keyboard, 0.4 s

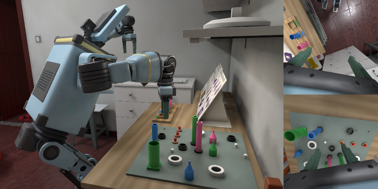R 90 301 876, 0 100 0, -2 0 100, 61. L -88 73 1559, 0 100 0, -60 0 80, 110. Base. Camera 476, -1 24 97, 100 3 0

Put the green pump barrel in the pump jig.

R> a33 f6 s88
